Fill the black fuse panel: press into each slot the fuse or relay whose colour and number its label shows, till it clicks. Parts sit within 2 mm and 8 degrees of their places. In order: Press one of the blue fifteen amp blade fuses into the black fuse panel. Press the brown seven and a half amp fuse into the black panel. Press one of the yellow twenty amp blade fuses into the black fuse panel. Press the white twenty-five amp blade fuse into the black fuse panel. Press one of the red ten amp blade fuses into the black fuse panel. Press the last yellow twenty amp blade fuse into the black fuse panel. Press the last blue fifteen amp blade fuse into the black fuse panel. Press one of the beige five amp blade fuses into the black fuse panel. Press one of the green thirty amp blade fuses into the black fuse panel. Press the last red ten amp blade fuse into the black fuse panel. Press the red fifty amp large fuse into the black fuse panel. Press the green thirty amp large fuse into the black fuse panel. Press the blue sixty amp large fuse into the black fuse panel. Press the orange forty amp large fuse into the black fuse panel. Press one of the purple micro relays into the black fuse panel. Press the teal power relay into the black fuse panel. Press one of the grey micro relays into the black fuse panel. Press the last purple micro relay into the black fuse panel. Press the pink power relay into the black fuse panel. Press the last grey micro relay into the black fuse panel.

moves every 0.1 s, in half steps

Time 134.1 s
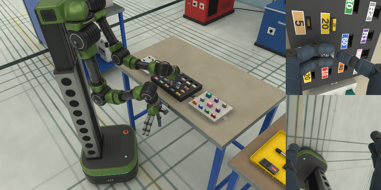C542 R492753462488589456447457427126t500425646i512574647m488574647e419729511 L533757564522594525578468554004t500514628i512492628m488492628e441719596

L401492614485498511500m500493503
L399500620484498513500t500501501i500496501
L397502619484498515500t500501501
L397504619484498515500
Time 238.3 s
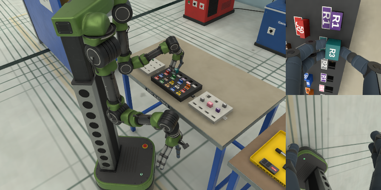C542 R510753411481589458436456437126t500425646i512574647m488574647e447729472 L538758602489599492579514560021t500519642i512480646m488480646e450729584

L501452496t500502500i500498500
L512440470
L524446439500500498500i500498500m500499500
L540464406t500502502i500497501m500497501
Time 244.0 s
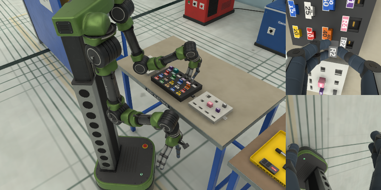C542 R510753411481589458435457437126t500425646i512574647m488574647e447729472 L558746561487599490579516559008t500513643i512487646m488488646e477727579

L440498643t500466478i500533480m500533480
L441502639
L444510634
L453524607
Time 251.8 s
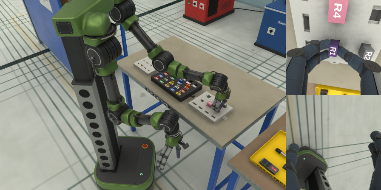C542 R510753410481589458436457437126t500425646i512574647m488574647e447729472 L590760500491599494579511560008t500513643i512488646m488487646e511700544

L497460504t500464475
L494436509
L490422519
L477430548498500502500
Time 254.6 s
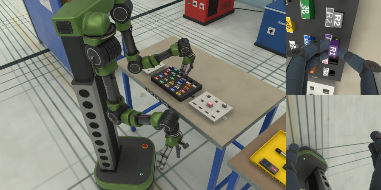C542 R510753411481589458436457437126t500425646i512574647m488574647e447729472 L553753582487599490579516560008t500513643i512488646m488488646e467729584

L500500498500500498500
L500502498502498498500t500468481i500529484m500530483
L498508498t500473486i500525487m500526486
L498514500500498498500t500475487i500523488m500525487
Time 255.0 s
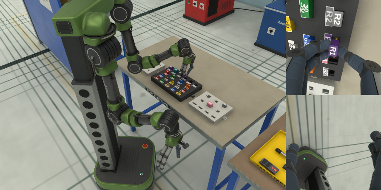C542 R510753411481589458436457437126t500425646i512574647m488574647e447729472 L553753581487599491578516560008t500513644i512488646m488488646e467729584

L498524502
L496530501
L494536501
L492540500t500472484i500525487m500526485
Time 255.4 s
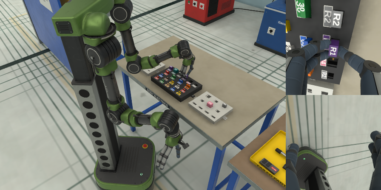C542 R510753411481589458435457437126t500425646i512574647m488574647e447729472 L553756581488599491578515560008t500513644i512488646m488488646e465729584

L492544500t500468481i500528485m500529483
L492546500t500464476i500530484m500531483
L492538500t500463474i500531482m500532482
Lt500464475
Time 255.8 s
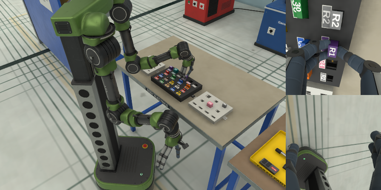C542 R510753410481589458435457437126t500425646i512574647m488574647e447729472 L553758582490599491578514561007t500512642i512487645m488487645e464729584

hold
hold
L494524499t500472484i500525489m500526488
L496514499t500490496i500509497m500510497
L498506500t500501500i500500501m500500501
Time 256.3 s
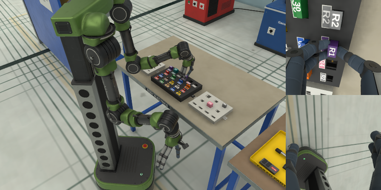C542 R510753411481589458435457437126t500425646i512574647m488574647e447729472 L553758581489599491578515561009t500512642i512486645m488486646e465729584

L500496500t500502500i500498500m500498500
L498476500t500503500i500498500m500498500
L501450496t500503500i500497499m500497499
L510436471502500498500t500510502i500492500m500491500
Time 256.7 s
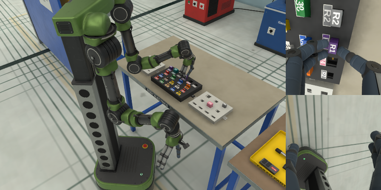C542 R510753411481589458436456437126t500425646i512574647m488574647e447729472 L554755581488599491578515560016t500516642i512483645m488483646e466729584

L519440441503500496500i500492501
L536460405503502496500t500507502
L547482381503502496500t500504502
L554496366503502496500t500502501
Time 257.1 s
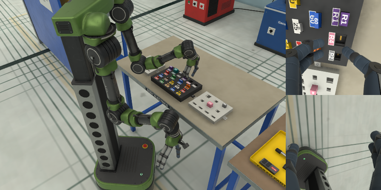C542 R510753411481589458436456437126t500425646i512574647m488574647e447729472 L559749567490599493579513560033t500525645i512476646m488475646e473727581

L555502360503502496500
L554502358
L554504358t500501500
L556504358
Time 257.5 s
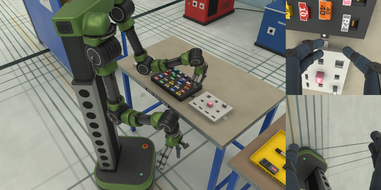C542 R510753411481589458436456437126t500425646i512574647m488574647e447729472 L568750545491599494579511560034t500526645i512475646m488475646e484724573

L556504358
L556504358
L555506362
L548520379
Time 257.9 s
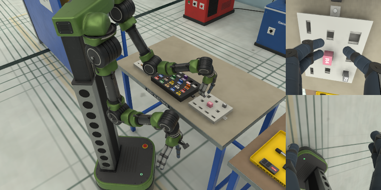C542 R510753411481589458436456437126t500425646i512574647m488574647e447729472 L577751523491599494579511560034t500526645i512475646m488475646e495717561

L537534403
L522548439
L510552469498500498500
L502540490
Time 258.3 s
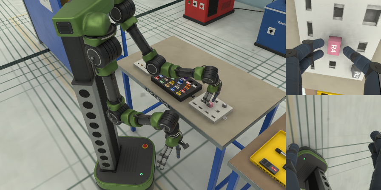C542 R510753410481589458436457437126t500425646i512574647m488574647e447729472 L581758513491599494580511560034t500526645i512475646m488475646e501712554

hold
hold
hold
hold
hold
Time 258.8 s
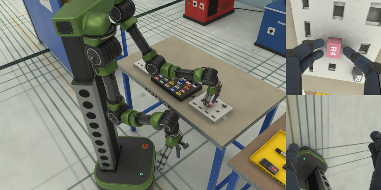C542 R510753410481589458436457437126t500425646i512574647m488574647e447729472 L581760513491599494580511560034t500526645i512475646m488475646e500712554

hold
hold
L499498504
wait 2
L499500504
Lt500496500i500504500m500504500
L497500506t500495500
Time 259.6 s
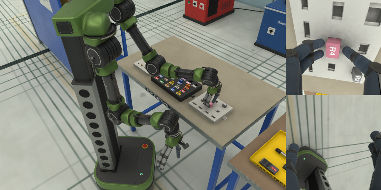C542 R510753410481589458436457437126t500425646i512574647m488574647e447729472 L581760513491599494580511560031t500525645i512477646m488476646e500712554

Li500505500m500504500
L497498504t500495500i500505500m500504500
Lt500495500i500504500m500504500
Lt500495500i500505500m500504500
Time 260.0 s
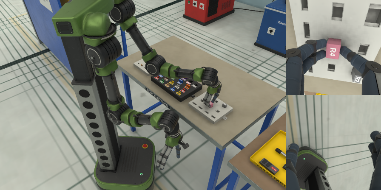C542 R510753410481589458436457437126t500425646i512574647m488574647e447729472 L581760513491599494580511560022t500519646i512481647m488480647e500712555

Lt500499500i500501500m500500501
Lt500484493i500513495m500512496
Lt500469482i500525488m500525488
Lt500460473i500534482m500534482
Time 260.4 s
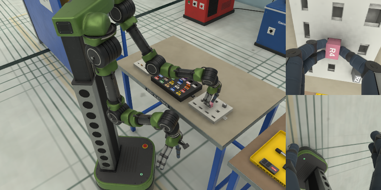C542 R510753410481589458436457437126t500425646i512574647m488574647e447729472 L581760513491599494580511560018t500517644i512482646m488482646e500712555

L498496502t500462474
L498478502t500463475i500534482
L497454504
L496430511t500464476m500534482
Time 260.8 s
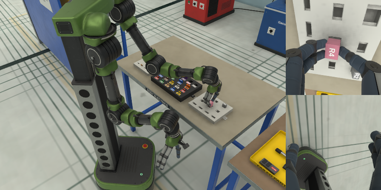C542 R510753410481589458436457437126t500425646i512574647m488574647e447729472 L581758513491599494580511560017t500516643i512482646m488482646e500712554

L491418525
L478430561500500502500
L463450597
L453474628497500504500
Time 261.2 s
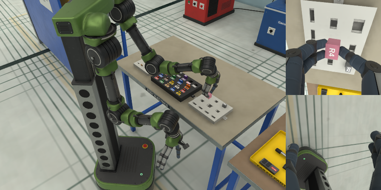C542 R510753410481589459436457437126t500425646i512574647m488574647e447729472 L578746522491599493580511560017t500516643i512482646m488482646e499714557

L448486643497500504500
L445494648497500506500
L445498650
L445500650
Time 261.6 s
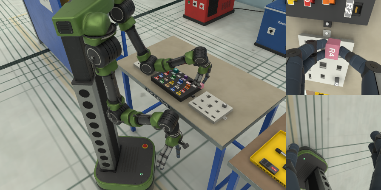C542 R510753411481589458436457437126t500425646i512574647m488574647e447729472 L570745545489599492579514559017t500516643i512482646m488482646e490721569

L445500648500500502500
L446504646
L450512635
L463530599
